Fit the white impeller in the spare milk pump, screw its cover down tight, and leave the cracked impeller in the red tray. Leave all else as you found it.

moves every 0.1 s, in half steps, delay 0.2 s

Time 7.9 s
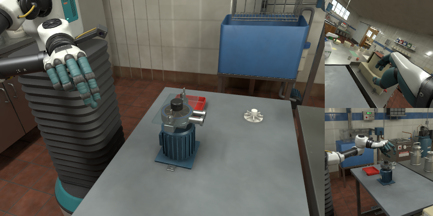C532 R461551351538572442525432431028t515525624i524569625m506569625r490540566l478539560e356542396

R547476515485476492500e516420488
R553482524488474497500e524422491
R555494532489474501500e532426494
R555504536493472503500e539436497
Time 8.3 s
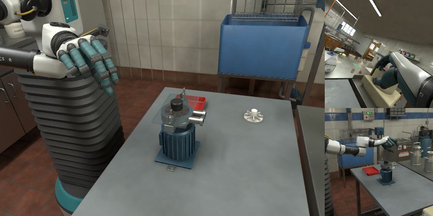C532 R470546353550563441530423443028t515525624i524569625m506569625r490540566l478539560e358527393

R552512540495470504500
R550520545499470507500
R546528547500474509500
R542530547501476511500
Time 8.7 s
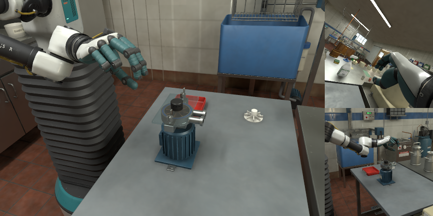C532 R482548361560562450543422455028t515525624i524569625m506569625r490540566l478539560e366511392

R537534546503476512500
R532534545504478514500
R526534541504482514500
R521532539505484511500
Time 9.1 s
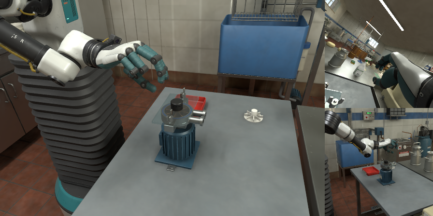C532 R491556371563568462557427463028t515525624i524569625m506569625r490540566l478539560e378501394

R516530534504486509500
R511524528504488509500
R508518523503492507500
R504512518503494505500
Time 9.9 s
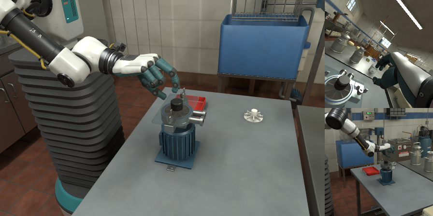C532 R497567381559576475570436470028t515525624i524569625m506569625r490540566l478539560e391496396

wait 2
R498494501498500501500
R496492495498502501500
R492490488498504501500
R489488481496506502500
R485484474494510501500
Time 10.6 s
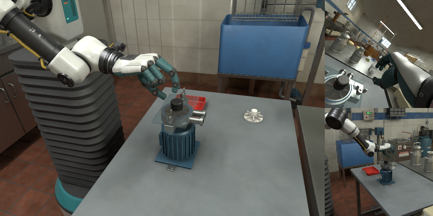C532 R497567380559577474570436470028t515525624i524569625m506569625r490540566l478539560e390496396

R484482470495512503500
R479482466495512503500
R476484463495512504500
R471484458495514504500
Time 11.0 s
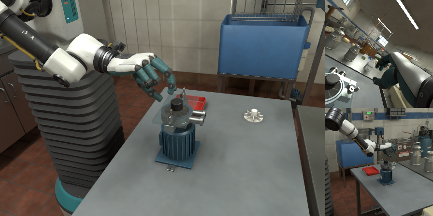C532 R494565374556577468569436467028t515525624i524569625m506569625r490540566l478539560e386497395

R469486457496514506500
R465488459497514508500
R463492460500512509500
R462496463502510508500
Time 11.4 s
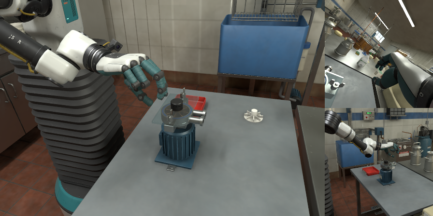C532 R487562363548578460568438462028t515525624i524569625m506569625r490540566l478539560e375503393

R462500467502508510500
R463506473502506510500
R466510479505504511500
R471514485507500510500
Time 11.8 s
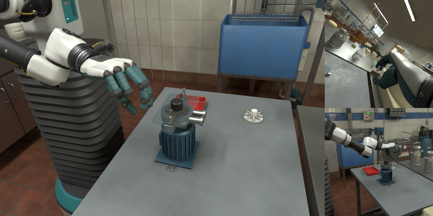C532 R480562355541581458569443456028t515525624i524569625m506569625r490540566l478539560e368509392

R474518492507496510500
R480522500508492507500
R486522509509488505500
R494522516508486503500
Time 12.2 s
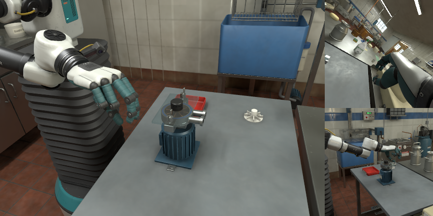C532 R473566352534586463573451453028t515525624i524569625m506569625r490540566l478539560e360521392

R501522521508484503500e491554509
R508520527506480499500e496552511
R516518534505478497500e499560516
R520514537504478494500e504560514
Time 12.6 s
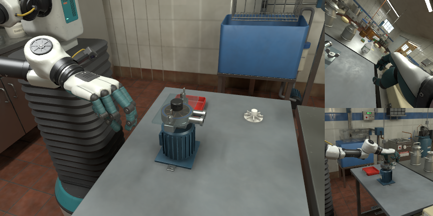C532 R471572355535589472579456458028t515525624i524569625m506569625r490540566l478539560e356536394

R523508540503478492500e509556514
R527502543502476490500
R529500544501478488500
R531498543500480487500
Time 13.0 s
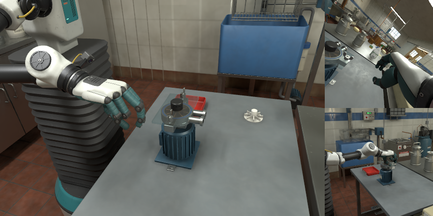C532 R476576363543589482583454470028t515525624i524569625m506569625r490540566l478539560e357549397

R530494541498480487500
R527490538498482487500
R526488536498484487500
R523488534497486488500
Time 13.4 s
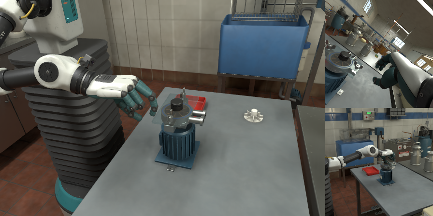C532 R483576372553584490583446483028t515525624i524569625m506569625r490540566l478539560e361560401

R520488528498488490500
R516488525498492492500
R511490519499494494500
R507492514499496494500
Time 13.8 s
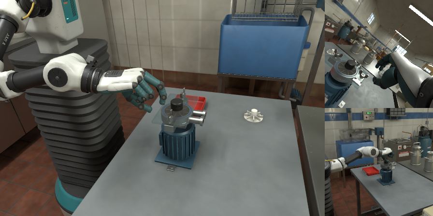C532 R489574379561579495579439493028t515525624i524569625m506569625r490540566l478539560e364565404

R504494509
hold
hold
R512500506500506520500
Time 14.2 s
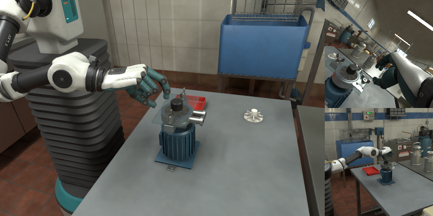C532 R491572381564577497576436496028t515525624i524569625m506569625r490540566l478539560e366568405

R524502509502514537500
R529502510505518544500
R526506508507520548500
R523508507508520549500
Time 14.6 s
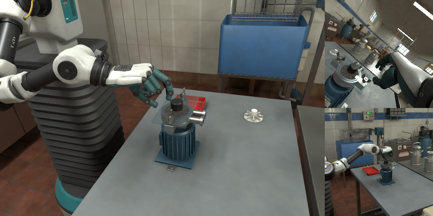C532 R493573382553584494584446491028t515525624i524569625m506569625r490540566l478539560e375574408

R519512507510520549500
R513514505510518544500
R509516505509514538500
R504510505506508526500
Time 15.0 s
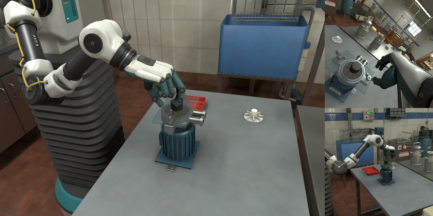C532 R497577383516599496595483474028t515525624i524569625m506569625r490540566l478539560e411578422

R501502502502504513500
R498498501500502504500
hold
hold
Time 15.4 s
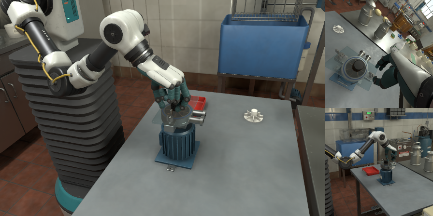C532 R498579384500600500595500468028t515525624i524569625m506569625r490540566l478539560e419575425

hold
hold
R494514505500506500500
R489530505500512500500
R493534503
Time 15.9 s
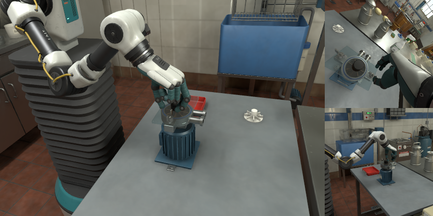C532 R498579384500600500595500468028t515525624i524569625m506569625r490540566l478539560e419575425

R497528504499504498500t500504500i500495500m500495500
R499518503
R499506503500500500500t500504500i500495500
Rt500504500i500495500m500495500
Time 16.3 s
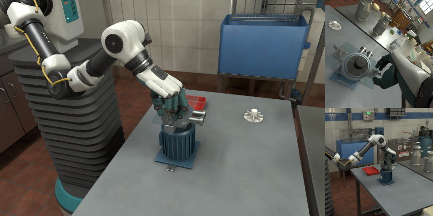C532 R497586384500600500593500463027t515526624i524568625m506568625r490540566l478539560e416579427

Ri500495500m500495500
Rt500503500i500495500
Rt500504500i500499500m501500500
Rm500501500
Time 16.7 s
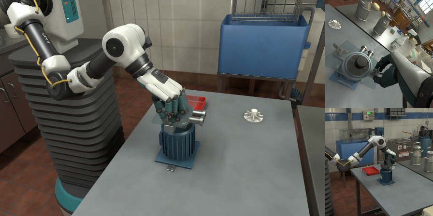C532 R497588384500600500593500463015t515531624i524561626m506562625r490540566l478539560e416580427

Rt500504500
Rt500504499i499495499m500495499r500500499l500500499
Rt501512496i498490497m500491497r500500497l501500497
R499496503500496500500t502518493i498487496m500488495
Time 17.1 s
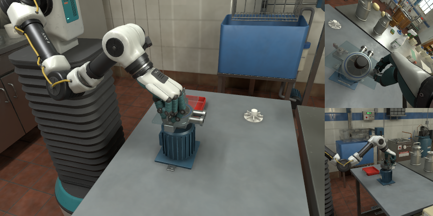C532 R497588384500600500593500463013t515534625i524561626m506562626r490540566l478539560e416580427

R499496503500476500500t502520492i498487495r500500497l501501497
R497496504500456500500m499489495r500500497l501501497
R497496504500446500500t500520492r500500497
R499496503500446500500t499521491m499488494r500500497l500500498
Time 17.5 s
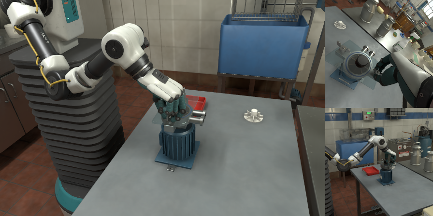C532 R497588384500600500597500474008t517535624i524558625m507560625r490540563l479539557e415579426

R499496503500444500500t499523490i497487495m499488494r500500497l500500498
R499496503500444500500t499524490l500500498
R499496503502444499500m500488494r500501497l500501498
R499494503502446499500l500501498
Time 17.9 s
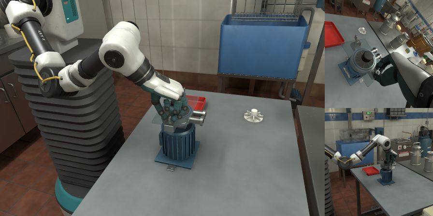C532 R497588384499600500599501516007t518536624i524558625m505559625r490540559l479540554e414574420

R499496503500446500500
R499496503500448500500t499518493i499491497m500491496
R498494505500468500500t499507498i499497499m500497499
R498494505t500499500i500501500m500501500r500500501l500500501
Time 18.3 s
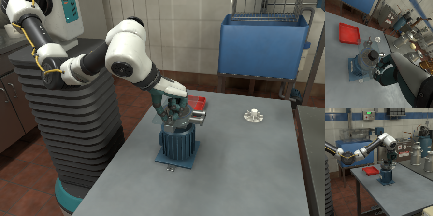C532 R497588384500600500584500554007t518536624i523557625m506559625r490541557l478541552e420565417

Rt500497500i499504500m500503500
Rt500496500i500505500m499505500
Rt499490500i500512500m500511500r500500502l501499503
R499496503t498490500m500509500l501499504
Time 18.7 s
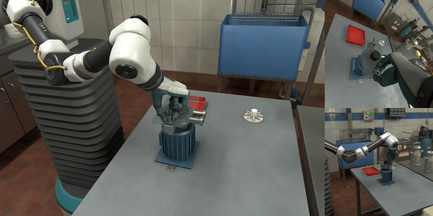C532 R497587384500600500579500562014t517532624i523561625m506562625r490541558l478541552e423562417

Rt498493500i500507500m501506500r500501504l500499503
Rt499498500i500502500m501501500r500500504l500500503
R496492502l500500503
R497464504l500500502
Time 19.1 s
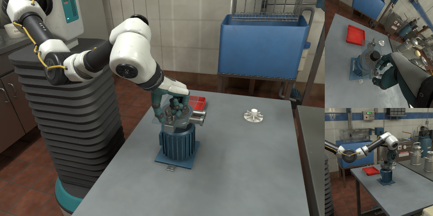C532 R497587384500600500579500561032t516523624i523570625m506570625r490541561l478540556e423562417

R500434504499500498500t500502500i500498500m500498500r500499503l500499502
R503440516493510490500t500506499
R506466531489522481500t500502500
R506482541489530472500t500508498i500497499m500497499r499500500l501500500
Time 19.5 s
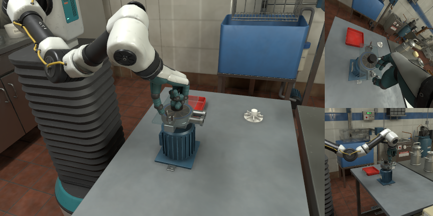C532 R497579384501600499580499561030t516524624i523570625m506569625r491540565l478539559e424559416

R510488549488538466500t499498500i501500500m500500501r499500500l501500500
R512494554492546464500
R515496559499552470500i500501501m500501501
R518496558508554481500t500498501
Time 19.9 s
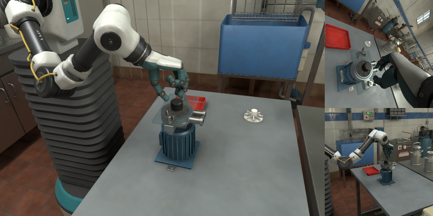C532 R500576392521597488591486539024t515528623i524568625m506568625r490540566l479539559e412572418

R522498556517554494500
R522500551522554509500
R522502547525552521500
R521504545524544528500
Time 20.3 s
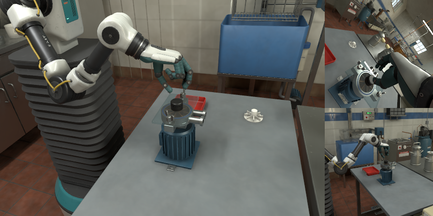C532 R504576404525596486597474499028t515525624i524568626m506568626r490540566l479539559e413586433

R516510539520534528500
R513512532513526523500
R507508519506514513500
R502502510503506505500
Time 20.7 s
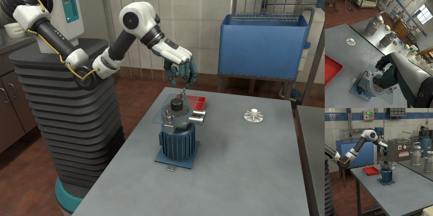C532 R508578413504600498594495467028t515525624i524568626m506568626r490540566l479539559e430582450

hold
hold
hold
hold
hold
